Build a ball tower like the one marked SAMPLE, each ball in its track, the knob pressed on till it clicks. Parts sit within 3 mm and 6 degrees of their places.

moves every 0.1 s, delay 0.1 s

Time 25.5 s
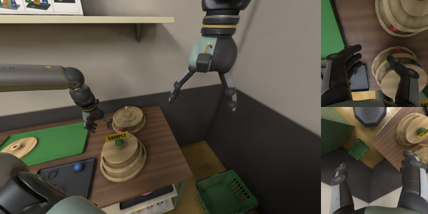C537 R528544315500600499409500541126t500425645i523574647m500574647r477574647e564479245 L418618357499599512599500512061t500540645i523462647m500461647r477462646e381519293

L474503451496492500500
L475505452495492500500
L474509453495492500500
L476515456496493499500
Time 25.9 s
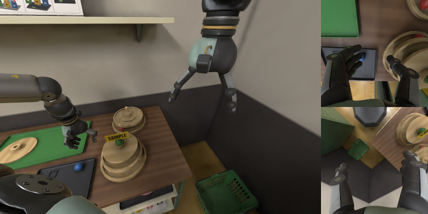C537 R528544315500600499409500541126t500425645i523574647m500574647r477574647e564479246 L407621336498600505597500525060t500540645i523462647m500462647r477462646e377514276

L479520460497493499500
L486521474497494500500
L493520486498496500500
L499512495499498500500
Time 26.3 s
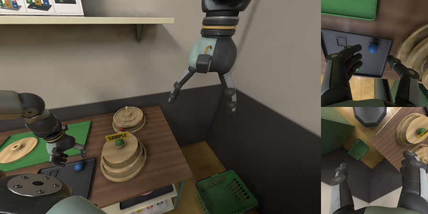C537 R528544315500600499409500541126t500425645i523574647m500574647r477574647e564479246 L399630322499600501594500534060t500540645i523462647m500462647r477462646e376512266

L500503498
hold
hold
L501507498t500498500i500502500m500502500r500502500
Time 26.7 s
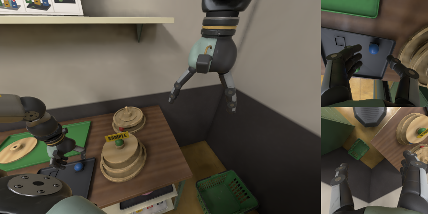C537 R528544315500600499409500541126t500425645i523574647m500574647r477574647e564479246 L399632321499600500594501535060t500540645i523462647m500462647r477462646e376513266

L501517498t500499500i500501500m500501500r500501500
L501523498500500499500t500493499i500504500m500504500r500504500
L500524498t500499500i500501500m500501500r500501500
L500520498t500497500i500502500m500502500r500501500
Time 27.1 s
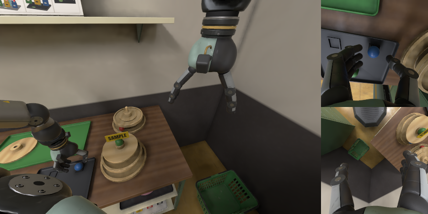C537 R528544315500600499409500541126t500425645i523574647m500574647r477574647e564479246 L399640320500600500594500535055t500537645i523464647m500464647r477464646e374517270

L501513498t500489498i500506499m500506499r500506499
L501506498t500499500i500502500m500502500r500501500
Lr500501500
hold
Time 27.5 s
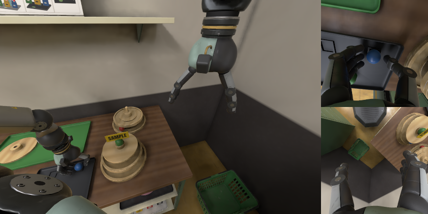C537 R528544315500600499409500541126t500425645i523574647m500574647r477574647e564479246 L399645320500600500594500535047t500532644i523467646m500467647r477467646e373521273

L501499499
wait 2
Lt500497500i500504500m500504500r500503500
Lt500493500i500507500m500507500r500507500
Lt500490500i500510500m500510500r500510500
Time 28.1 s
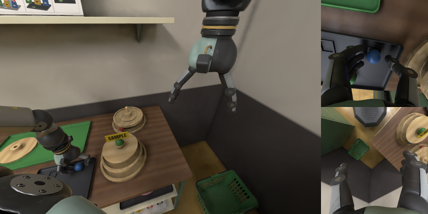C537 R528544315500600499409500541126t500425645i523574647m500574647r477574647e564479246 L399646320500600500594500535050t500535645i523467647m500467647r477467646e373521273

L500499499t500495500i500505500m500505500r500510500
Lt500495500i500505500m500506500r500504500
Lt500499500i500501500m500501500r500499500
Lt500496499i500502499m500503499r500499500
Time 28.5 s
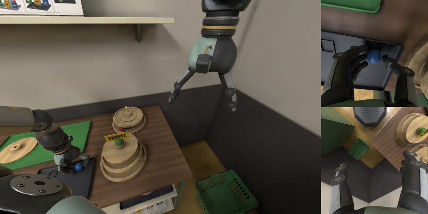C537 R528544315500600499409500541126t500425645i523574647m500574647r477574647e564479246 L399646320500600500594500535035t500527645i523475647m500474647r477477646e373521273

Lt500493498i500503499m500504498r500502499
Lt500490497i500504499m500506498r500504499
hold
L500493499t500492498i500504500m500509499r500504500
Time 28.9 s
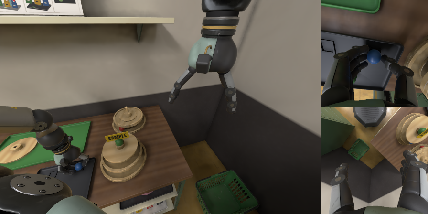C537 R528544315500600499409500541126t500425645i523574647m500574647r477574647e564479246 L399646320500600500594500535032t500524644i523479646m500474647r477478646e373521273

L500484499m500510498
L504473504m500511498r500503500
L509465512t500493498i500502499m500512497
L514466523
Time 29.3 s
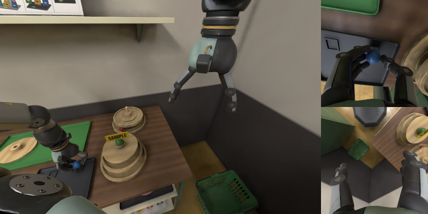C537 R528544315500600499409500541126t500425645i523574647m500574647r477574647e564479246 L400639321500600500594500535031t500522644i523482646m500473647r477481646e374517270

L520473534t500494499i500501500m500511498
L524481540t500495499
L525487542m500510498r500499500
L525490540t500495499i500499500m500508498
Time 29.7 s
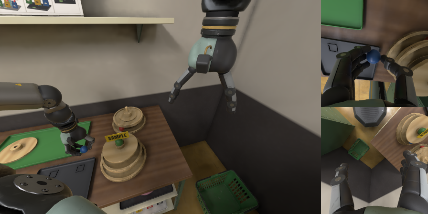C537 R528544315500600499409500541126t500425645i523574647m500574647r477574647e564479246 L407627335500600500594500535031t500523644i523483645m500474647r477482645e375519279

L522493535t500497499i500498500r500498500
L520494531m500507498
L518495529t500498499e513509531
L517496528t500496499m500508498e522488528
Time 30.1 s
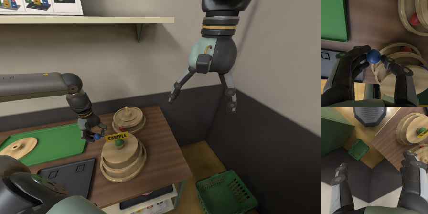C537 R528544315500600499409500541126t500425645i523574647m500574647r477574647e564479245 L417624351500600500594500535032t500524644i523482646m500474647r477481645e377529294

L518496528t500494499i500501500m500509498r500501500e528477526
L520496532t500491498i500502500m500510498r500502500e533479529
L523497538
L526500543500500499500t500493498
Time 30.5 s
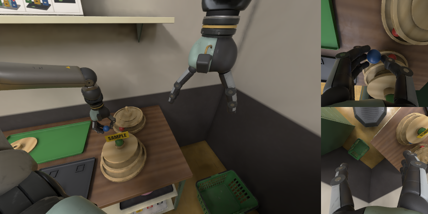C537 R528544315500600499409500541126t500425645i523574647m500574647r477574647e564479245 L424623365499600500594501535031t500523645i523482646m500475647r477481645e388522307

L527503544t500495499m500509498
L522506535t500497499i500499500m500508498r500499500
L515510524t500498499i500498500m500507498r500498500
L508513512t500499500r500497501
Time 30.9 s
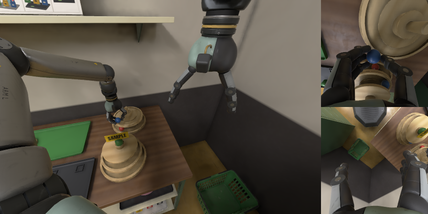C537 R528544315500600499409500541126t500425645i523574647m500574647r477574647e563479245 L435625383500600499594501535031t500523645i523483646m500474648r477482645e406519321

L503513503i500498501
L500509499t500496499m500508498r500499500
Lt500494499i500501500r500501500
L500500499t500495499i500501500
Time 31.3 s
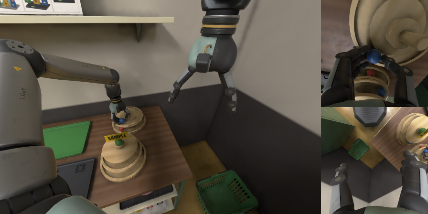C537 R528544314500600499409500541126t500425645i523574647m500574647r477574647e563479245 L437630387500600499594500534032t500525645i523480646m500475647r477480646e410522325

Lm500507499
Lt500496499
Lt500498499m500504499
L500499499t500501500m500501500
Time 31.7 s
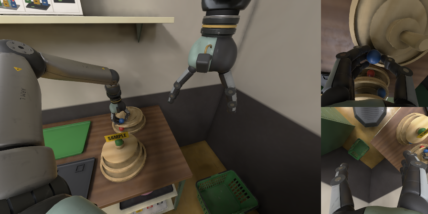C537 R528544315500600499409500541126t500425645i523574647m500574647r477574647e563479245 L437630387500600500594500535032t500524645i523481646m500474647r477481646e410522325

L500498499i500499500m500500499r500499500
Lt500501500m500500499r500498500
L500492499t500501500i500498500m500499500
L499483498t500502500i500498500m500499500r500498500
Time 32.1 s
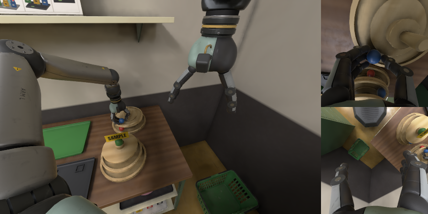C537 R528544315500600499409500541126t500425645i523574647m500574647r477574647e563479245 L437630387500600500594500535034t500525645i523481646m500473647r477480646e410522325

L489479495t500505500i500494500m500495500r500494500
L471481489501500501500t500508500i500489500m500493500r500490500
L456486485502500501500t500510499i500487500m500491499r500488500e468501478
L450492484502500501500t500510499i500488500m500491499r500488500
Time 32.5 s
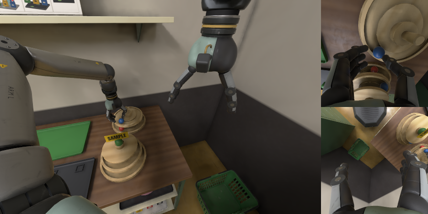C537 R528544314500600499409500541126t500425645i523574647m500574647r477574647e563479245 L430623385499600500594500535043t500530645i523475646m500469647r477474646e405518320

L448498483502500501500t500507500m500495500
L448500483m500499500
L449502482501500501500
L450502483502500502500
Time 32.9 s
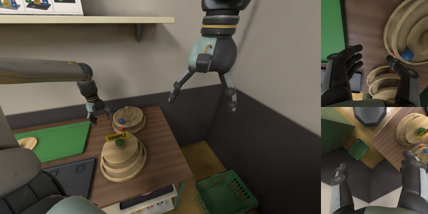C537 R528544315500600499409500541126t500425645i523574647m500574647r477574647e564479245 L408622378499600504594499535059t500538645i523464646m500462647r477463646e390522308

L449503483
L448504482501500501500
L448504482502500501500
L449503482
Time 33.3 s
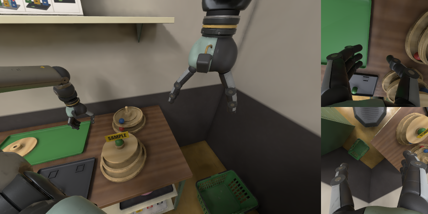C537 R528544315500600499409500541126t500425645i523574647m500574647r477574647e564479245 L385624371498600506594499534059t500539645i523463646m500463647r477463646e380526297

L449503483502499502500
L449503483
L449503483502500501500
L449503483502500501500
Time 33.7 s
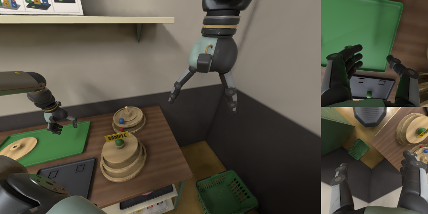C537 R528544315500600499409500541126t500425645i523574647m500574647r477574647e564479245 L362626364497600509594500535059t500539645i523463646m500463647r477463646e376525289

L447504482502500501500
L448503482502500501500
L448503483502500502500
L450504483502500502500
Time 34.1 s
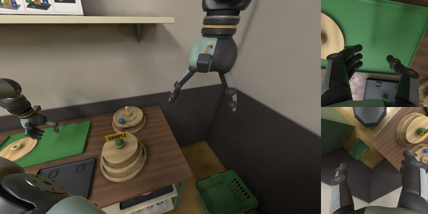C537 R528544315500600499409500541126t500425645i523574647m500574647r477574647e564479245 L339628357497599511594499535059t500539645i523463646m500463647r477463646e374525285

L450504483502500501500e498512508
L450504484502500501500e500512512
L449504483502500501500e500516513
L449504482502499501500e497525512
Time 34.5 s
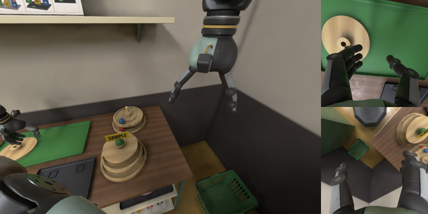C537 R529544315500600499409500541126t500425645i523574647m500574647r477574647e564479245 L316630350495599514594500535059t500539645i523463646m500463647r477463646e374530288

L456502484502499501500e495530508
L469501489502500501500
L482501493
L493500496
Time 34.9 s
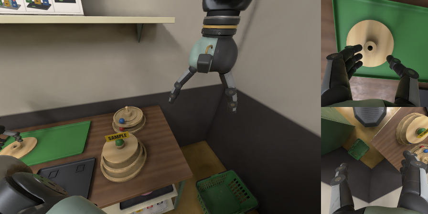C537 R529544315500600499409500541126t500425645i523574647m500574647r477574647e565479245 L298631344495599516594499535059t500539645i523463646m500463647r477463646e372540291

hold
hold
L501498498
L500503499
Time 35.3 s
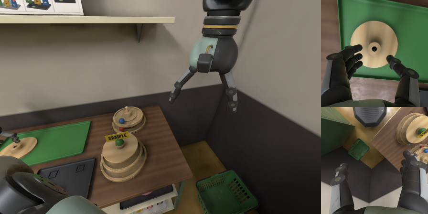C537 R529544315500600499409500541126t500425645i523574647m500574647r477574647e564479245 L296631343494598516594500535059t500539645i523463646m500463647r477463646e372543292

L501511501
L501518503500500501500
L500520503
L500520502
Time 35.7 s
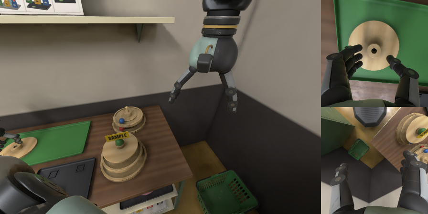C537 R529544315500600499409500541126t500425645i523574647m500574647r477574647e564479245 L295636345494598516594500535059t500539645i523463646m500463647r477463646e372546293

L500516501
L501509499
L501503498
hold
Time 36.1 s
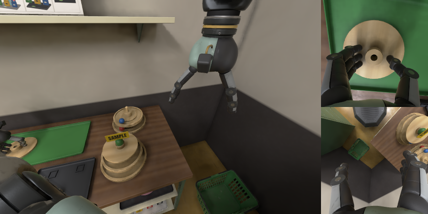C537 R529544315500600499409500541126t500425645i523574647m500574647r477574647e564479245 L295643346494598516594500535059t500539645i523463646m500463647r477463646e372554295

hold
hold
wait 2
L503498497
L503498496
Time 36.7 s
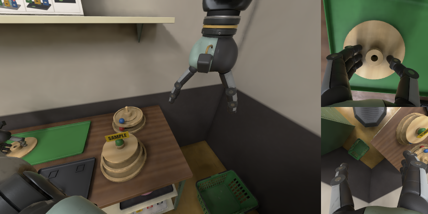C537 R529544315500600499409500541126t500425645i523574647m500574647r477574647e564479245 L295644346493598516594501535059t500539645i523463646m500463647r477463646e372554295

Lr500500501
hold
hold
Lt500496500i500503500m500503500r500503500
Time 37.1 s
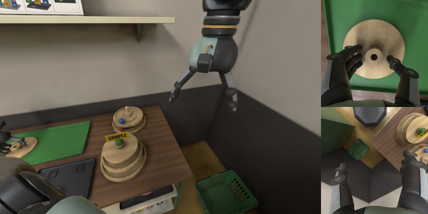C537 R529544315500600499409500541126t500425645i523574647m500574647r477574647e564479245 L295643346493598516594501535059t500539645i523463646m500463647r477463647e372553295

L502499498t500493500i500507500m500507500r500507500
Lt500490500i500510500m500510500r500510500
Lt500488500i500511500m500511500r500512500
Lt500488500i500512500m500512500r500512500
Lt500491500i500507500m500501500r500501500
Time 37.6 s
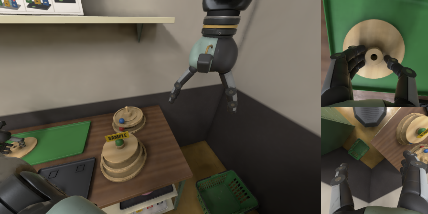C537 R529544315500600499409500541126t500425645i523574647m500574647r477574647e564479245 L295643346493598516594501535042t500530645i523472646m500471647r477471647e372553295

Lt500491497i500501499m500505498r500501499
Lt500483494i500503498m500511497r500505498
Lt500477490i500508496m500517495r500511496
Lt500479491i500509497r500509497
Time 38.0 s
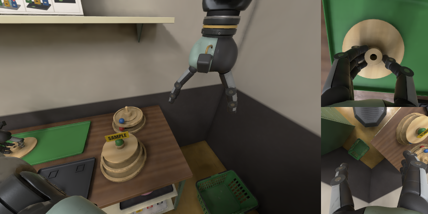C537 R529544315500600499409500541126t500425645i523574647m500574647r477574647e564479245 L295643346493598516594501535038t500526645i523477646m500470647r477476646e372553295

L501492498t500478491i500512497m500521495r500508498
L502482498m500522495
L510473501500501500500i500513497m500523494r500503500
L524469507500503500500r500501500
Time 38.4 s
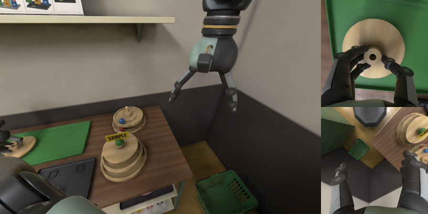C537 R529544315500600499409500541126t500425645i523574647m500574647r477574647e564479245 L295641345493598516594501535037t500524644i523478646m500469647r477485644e372550294

L537469512500504500500
L545474515500505500500
L547480516500505499500
L548482518500505499500
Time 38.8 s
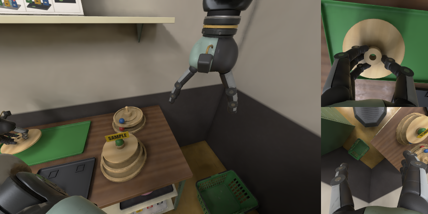C537 R529544315500600499409500541126t500425645i523574647m500574647r477574647e564479245 L309629351494598516596501530037t500524644i523478646m500470647r477485644e375530291

L549484518500505499500
L549484517500505500500
L548485517500505500500
L549485517500505499500
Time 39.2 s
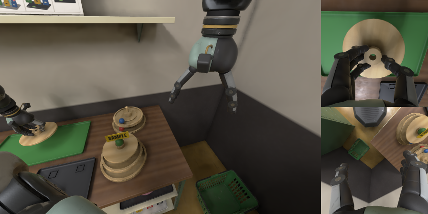C537 R529544315500600499409500541126t500425645i523574647m500574647r477574647e564479245 L331623359495598517597501522037t500524644i523478646m500470647r477485644e381517291

L549486517500505499500
L550486518500505499500
L549486517500504500500
L548485517501505500500
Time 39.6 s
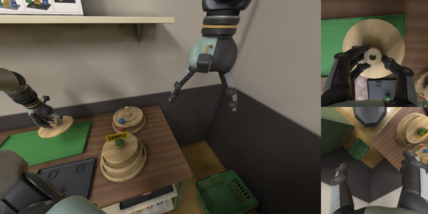C537 R528544315500600499409500541126t500425645i523574647m500574647r477574647e564479245 L352617368497599517599500515037t500524644i523478646m500470647r477485644e387509292

L549485518501505499500
L550485517500505499500
L548486517500505500500
L549486518500505500500
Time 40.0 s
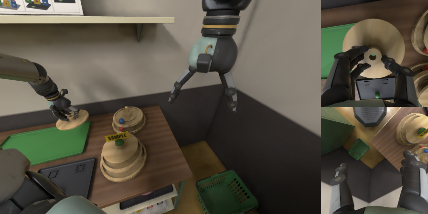C537 R528544315500600499409500541126t500425645i523574647m500574647r477574647e564479245 L373611376498598517600500508037t500524644i523478646m500470647r477485644e393504295

L549486517500505499500
L549485517500505499500
L549485516500505499500e513500514
L549485517500505500500e508506515
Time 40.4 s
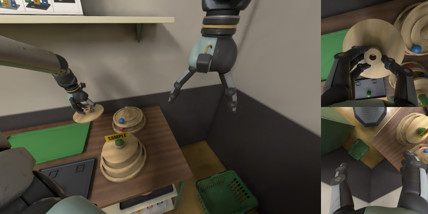C537 R528544315500600499409500541126t500425645i523574647m500574647r477574647e564479245 L394606385500599517600500500037t500524644i523478646m500470647r477485644e401500301

L548487517500504500500e508508518
L548487518501504499500e513507520
L549489517501505499500e516507521
L550491517500505500500e519509524
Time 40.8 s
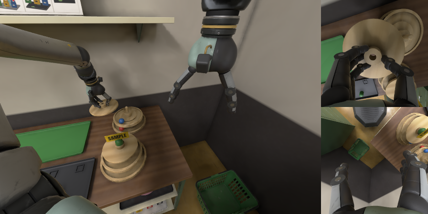C537 R528544315500600499409500541126t500425645i523574647m500574647r477574647e564479245 L416601393501599517600500494037t500524644i523478646m500470647r477485644e406503307

L548496517500505500500t500480493m500523493e522510525
L548504517500505500500e523513526
L537511512501504499500e516516523
L520516506501503499500e509513515
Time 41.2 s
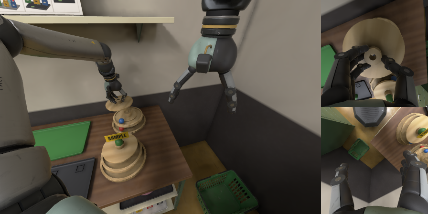C537 R528544314500600499409500541126t500425645i523574647m500574647r477574647e564479245 L437600402502599516599500486037t500524644i523478646m500470647r477485644e415507318

L509513502e505509509
L503505499e503505505
Le502502503
hold
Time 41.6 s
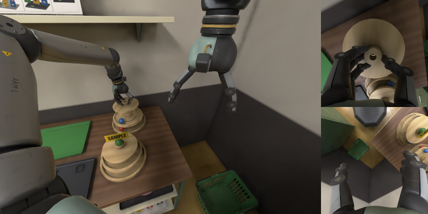C537 R528544314500600499409500541126t500425645i523574647m500574647r477574647e563479245 L443606404503599517599500483037t500524644i523478646m500470647r477485644e417510321

hold
L500498499
hold
L498498500
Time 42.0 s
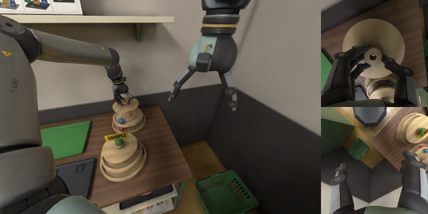C537 R528544314500600499409500541126t500425645i523574647m500574647r477574647e563479245 L443606404504598517599499483037t500524644i523478646m500470647r477485644e416510321

hold
hold
L501498498500500501500
hold
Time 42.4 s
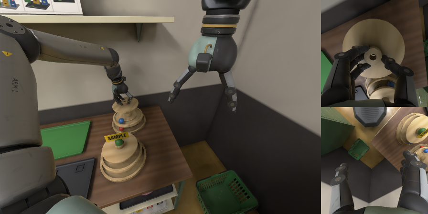C537 R528544314500600499409500541126t500425645i523574647m500574647r477574647e563479245 L443606404503598517599499483037t500524644i523478646m500470647r477485644e416510321

hold
L501501497500500502500
L502504496501500503500e503505506
L502506497501500503500e500508506
